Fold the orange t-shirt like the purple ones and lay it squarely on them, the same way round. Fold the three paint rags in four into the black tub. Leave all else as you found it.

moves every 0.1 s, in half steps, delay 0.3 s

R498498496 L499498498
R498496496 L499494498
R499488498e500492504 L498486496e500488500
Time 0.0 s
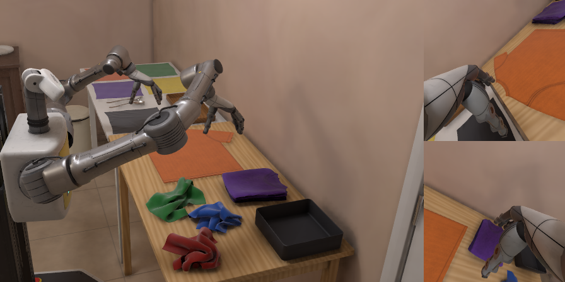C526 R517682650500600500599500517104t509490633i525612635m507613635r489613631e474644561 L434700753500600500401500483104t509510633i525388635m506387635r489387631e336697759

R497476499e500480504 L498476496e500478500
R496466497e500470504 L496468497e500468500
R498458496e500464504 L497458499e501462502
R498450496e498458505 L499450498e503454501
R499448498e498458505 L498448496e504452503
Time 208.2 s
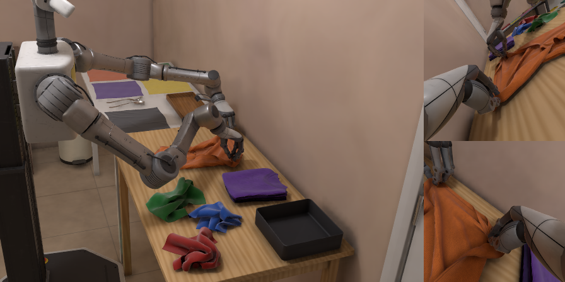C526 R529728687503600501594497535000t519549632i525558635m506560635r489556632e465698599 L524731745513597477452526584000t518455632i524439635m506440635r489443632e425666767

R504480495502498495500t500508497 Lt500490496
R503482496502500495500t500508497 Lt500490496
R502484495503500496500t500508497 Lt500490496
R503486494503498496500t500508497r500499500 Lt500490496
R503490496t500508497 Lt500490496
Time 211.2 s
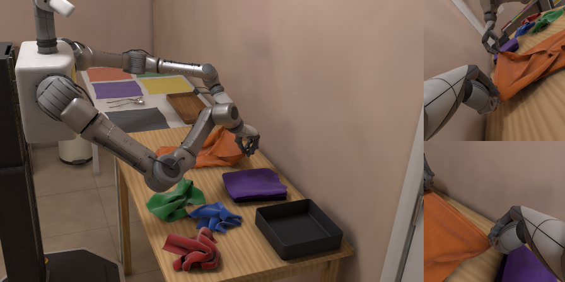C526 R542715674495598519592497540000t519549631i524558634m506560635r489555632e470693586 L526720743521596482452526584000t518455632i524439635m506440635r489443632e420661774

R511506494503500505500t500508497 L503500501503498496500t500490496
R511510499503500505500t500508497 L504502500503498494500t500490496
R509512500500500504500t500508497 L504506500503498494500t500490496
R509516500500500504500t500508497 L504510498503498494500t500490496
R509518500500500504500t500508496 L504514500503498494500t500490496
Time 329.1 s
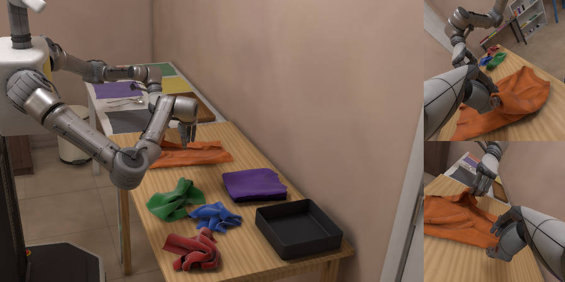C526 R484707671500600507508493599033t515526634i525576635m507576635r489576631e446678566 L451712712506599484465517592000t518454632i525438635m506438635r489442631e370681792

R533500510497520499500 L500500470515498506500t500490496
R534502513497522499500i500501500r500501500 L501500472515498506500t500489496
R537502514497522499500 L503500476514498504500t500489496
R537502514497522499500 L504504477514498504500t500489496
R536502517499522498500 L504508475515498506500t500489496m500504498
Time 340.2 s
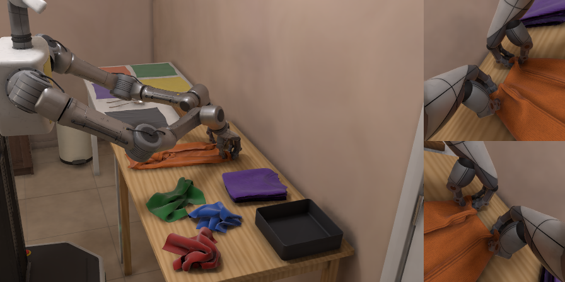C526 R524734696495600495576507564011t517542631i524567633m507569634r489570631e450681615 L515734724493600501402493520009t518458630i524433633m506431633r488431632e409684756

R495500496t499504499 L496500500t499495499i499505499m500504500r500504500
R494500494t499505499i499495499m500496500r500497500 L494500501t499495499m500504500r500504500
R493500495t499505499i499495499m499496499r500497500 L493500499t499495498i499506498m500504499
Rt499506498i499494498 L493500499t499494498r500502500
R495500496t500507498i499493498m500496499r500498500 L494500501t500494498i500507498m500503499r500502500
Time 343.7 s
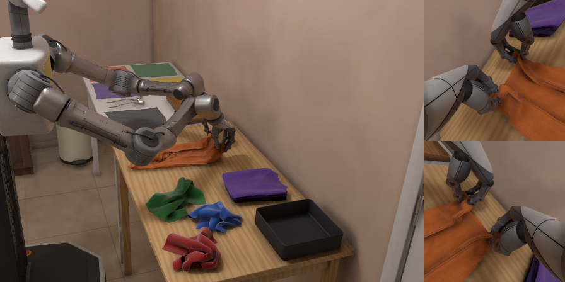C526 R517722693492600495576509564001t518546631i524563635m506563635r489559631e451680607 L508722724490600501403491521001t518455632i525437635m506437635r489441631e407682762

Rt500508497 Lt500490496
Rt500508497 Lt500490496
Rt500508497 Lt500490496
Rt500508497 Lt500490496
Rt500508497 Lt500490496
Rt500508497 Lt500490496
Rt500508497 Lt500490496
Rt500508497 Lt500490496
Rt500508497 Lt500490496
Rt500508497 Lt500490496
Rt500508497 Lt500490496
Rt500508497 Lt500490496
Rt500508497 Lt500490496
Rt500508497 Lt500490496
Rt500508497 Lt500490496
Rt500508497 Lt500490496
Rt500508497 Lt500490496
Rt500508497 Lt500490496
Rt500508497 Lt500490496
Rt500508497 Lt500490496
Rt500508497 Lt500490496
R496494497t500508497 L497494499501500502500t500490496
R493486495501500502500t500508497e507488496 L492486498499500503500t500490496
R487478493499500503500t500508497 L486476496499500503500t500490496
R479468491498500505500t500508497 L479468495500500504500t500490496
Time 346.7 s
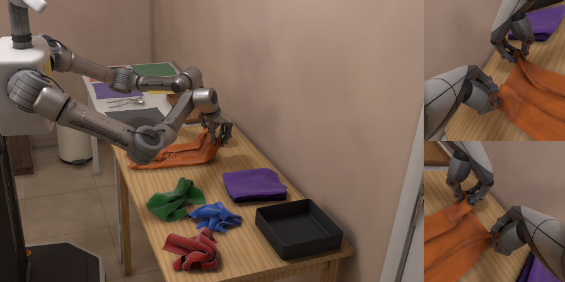C526 R513715691488599494576513564001t518545632i524563635m506563635r489559631e453678604 L503715723487599500403487521001t518455632i525437635m506438635r489441631e406680765

R462458489t500508497 L466458491499500503500t500490496
R462458489499500503500t500508497 L466456491t500490496
R461458487t500508497 L462456489t500490496
R461456487t500508497 L459458488t500490496
R458458486t500508497 L459460488t500490496
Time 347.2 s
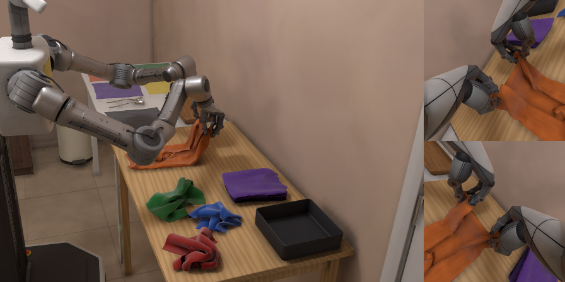C526 R504703689486599493576515564001t518545632i524563635m506563635r489559631e454676600 L495703721484599499403484521001t518455632i525437635m506438635r489441631e405676769

R457462487t500508497 L458462489t500490496
R457470487t500508497 L458468489t500490496
R457476487t500508497 L458476489t500490496
R457482487500498500500t500508497 L455482488t500490496
R454486486499498498500t500508497 L454486486502500499500t500490496
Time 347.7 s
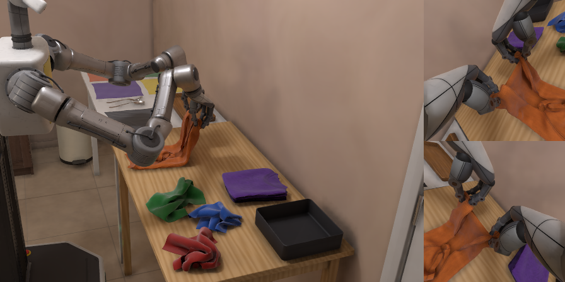C526 R493693686485599494576516564001t518545632i524563635m506563635r489559631e454675596 L484693718484599499403485521001t518455632i525437635m506438635r489441631e403674773

R451488486500500496500t500508497 L452488487503500496500t500490496
R451490486502500495500t500508497 L452490487502500495500t500490496
R451492486502500495500t500508497 L452492487502500495500t500490496
R454494486501500493500t500508497e496506484 L454496486502500495500t500490496
R454500486501500493500t500508497e500494475 L454500486502500495500t500490496
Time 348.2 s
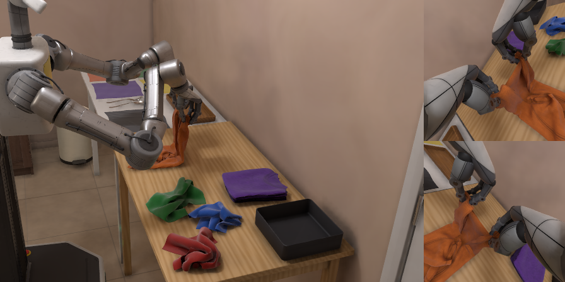C526 R481688683487599494576514564001t518545632i524563635m506563635r489559631e453677593 L473688715486599500403486521001t518455632i525437635m506438635r489441631e400675776

R454506486500500496500t500508497e503488471 L455506488502502495500t500490496
R457510487502500495500t500508497e497498477 L457510487502502495500t500490496
R457514487502500495500t500508497 L457514487502500495500t500490496
R457518487502500495500t500508497 L457518487502500495500t500490496
R458520489502500495500t500508497 L458522489503500494500t500490496
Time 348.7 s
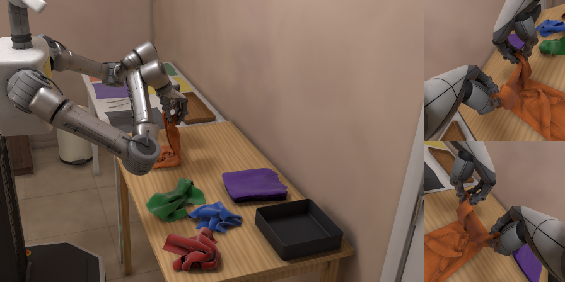C526 R469688679494600495576508564001t518545632i524563635m506563635r489559631e452677587 L461688711492600501402492521001t518455632i525437635m506438635r489441631e394679778

R459522488502500495500t500508497 L460522490503500494500t500490496
R462524489500498496500t500508497 L462522489502500495500t500490496
R464526488499498494500t500508497 L465524490502500495500t500490496e472532495
R465526490501500493500t500508497 L466528489502502495500t500490496e463580454
R465530490502500495500t500508497 L468532488502502495500t500490496e446648379
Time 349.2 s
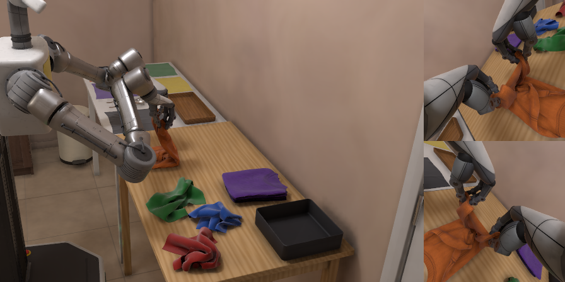C526 R459693676500600497577502564001t518546631i524563635m506563635r489559631e448683583 L450693708499600503402498521001t518455632i525437635m506438635r489441631e388685779

R465534490502500495500t500508497 L467534490502500495500t500490496e433660339
R468536488502500495500t500508497 L466538491503498494500t500490496e429620352
R470536491502500495500t500508497 L468538492t500490496e433580386
R474536494500500496500t500508497 L474536494504500495500t500490496e438552420
R476536493500500496500t500508497 L477534495504500495500t500490496e441534450
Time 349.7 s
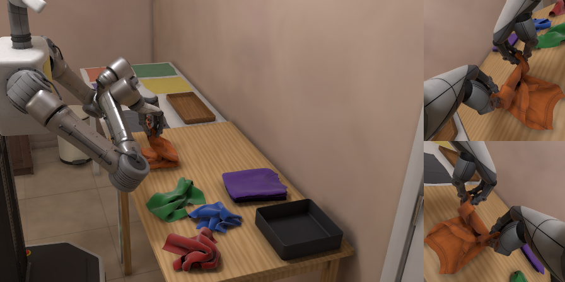C526 R450701674506600498577496564001t518546631i524563635m506563635r489559631e443690580 L442701706504600503402504521001t518455632i525437635m506438635r489441631e375712758

R478536494500500496500t500508497e466534487 L478534494504500495500t500490496
R480534493502500495500t500508497e464534488 L480534493502500495500t500490496
R481534494t500508497 L482536496t500490496
R483534493501500497500t500508497 L482536496501500497500t500490496
R485532494501500497500t500508497 L485532497502500495500t500490496
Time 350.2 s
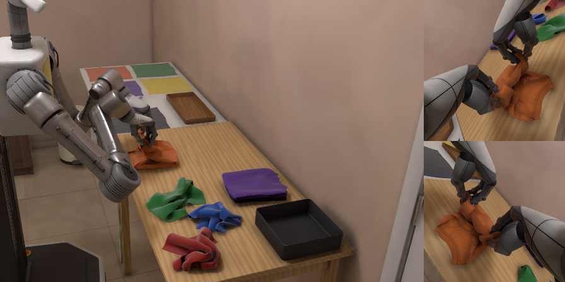C526 R443711672511599499576492564001t518546631i524563635m506563635r489559631e435698577 L435711704509599505403508521001t518455632i525437635m506438635r489441631e358726739

R485528494500500496500t500508497 L486528496t500490496
R488522495t500508497 L489522497501500497500t500490496
R492516498t500508497 L492516498t500490496
R497506499502500499500t500508497 Lt500490496
Rt500508497 Lt500490496
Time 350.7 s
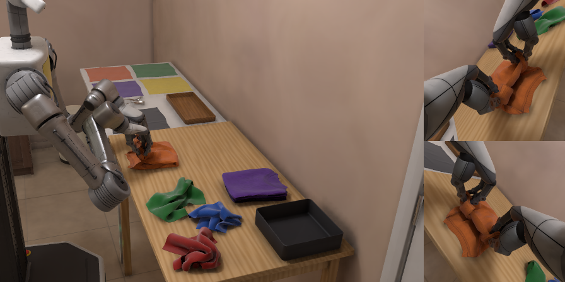C526 R439720671514599500576489564001t518546631i524563635m506563635r489559631e428704573 L431720703513599506403511521001t518455632i525437635m506438635r489441631e344728739

Rt500508497 Lt500490496
Rt500508497 Lt500490496
Rt500508497 Lt500490496
R504498498t500508497 L503500501t500490496 B498500500
R509498500t500508497 L508500502t500490496 B496500500
R513498502t500508497 L512498505t500490496 B493500500
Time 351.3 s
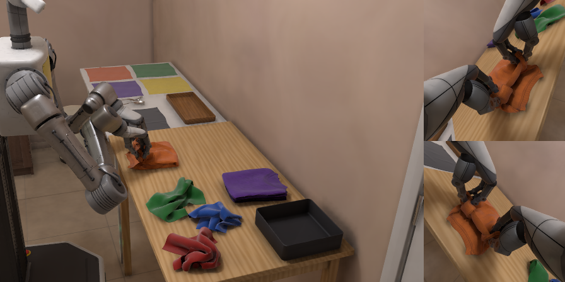C526 R438722670515599501576488564001t518546631i524563635m506563635r489559631e427705572 L431722702513599506403512521001t518455632i525437635m506438635r489441631e341729739

R518498504t500508497 L516498505t500490496 B490500500
R521498505t500508497 L521498505t500490496 B488500500
R523498504t500508497 L523496505t500491496 B487500501
R527498504t500508497 L526498506t500490496 B486500501
R530498504t500508497 L529498507t500490497 B485500500
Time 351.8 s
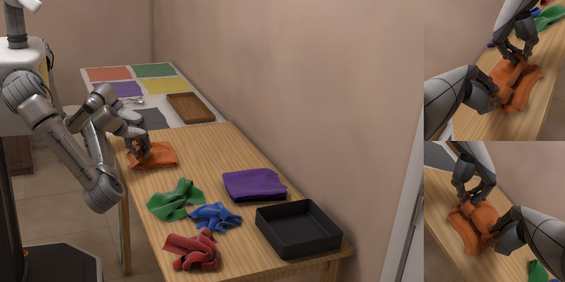C526 R439722670515599501576488564001t518546631i524563635m506563635r489559631e425704571 L431722702513599506403511521001t518455632i525437635m506438635r489441631e341728739

R528498505t500508497e516484500 L528498505t500490497 B486500500
R525496504t500508497 L523498505t500490496 B487500500
R523498504t500508497 L522498506t500490496 B488500500
R518498504t500508497 L518498504t500490496 B490500501
R513496502t500508497 L513498502t500490496 B493500501
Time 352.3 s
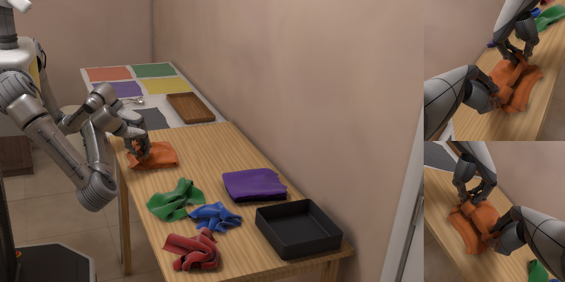C526 R438722670515599501576488564001t518546631i524563635m506563635r489559631e421701570 L431722702513599507403511521001t518455632i525437635m506438635r489441631e340727738

R507498501t500508497 L508498502t500490496 B496500500
R504500500t500508497 Lt500490496
Rt500508497 Lt500490496
Rt500508497 Lt500490496
Rt500508497 Lt500490496
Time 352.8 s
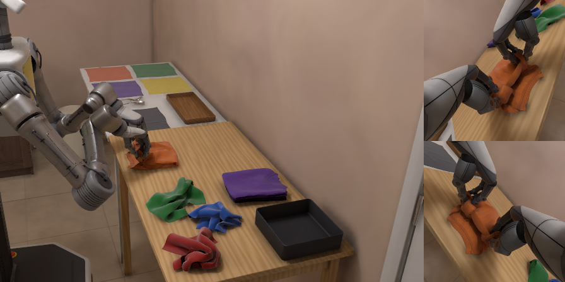C526 R438722670515599501576488564001t518546631i524563635m506563635r489559631e418699569 L431722702513599507403511521001t518455632i525437635m506438635r489441631e339727738

Rt500508497 Lt500490496
Rt500508497 Lt500490496
Rt500508497 Lt500490496
Rt500508497 Lt500490496
Rt500508497 Lt500490496
Rt500508497 Lt500490496
Rt500508497 Lt500490496
R497502499t500508497 L496502500t500490496
R495506498501500497500t500508497 L496506500501500497500t500490496
R492508498500500496500t500508497 L494508501502500495500t500490496
R492508498500500496500t500508497 L491510500502500495500t500490496
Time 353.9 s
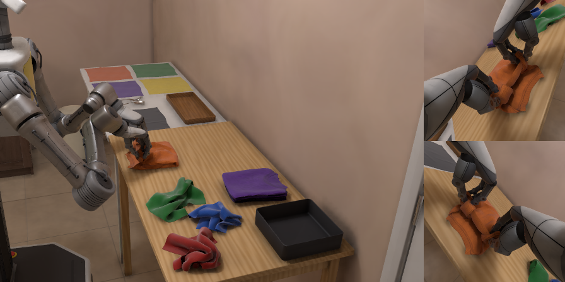C526 R439722670515599501576488564001t518546631i524563635m506563635r489559631e418699569 L431722702513599506403512521001t518455632i525437635m506438635r489441631e338727738

R492508498t500508497 L489510501t500490496
R492506498501500497500t500508497 L490508503501500497500t500490496
R492506498t500508497 L490506503t500490496
R491504496501500502500t500507498 L488506502498502501500t500491496
R490502494502500504500t500505498i500493498 L488504502497502504500t500495499i498506499m500503499r500499500
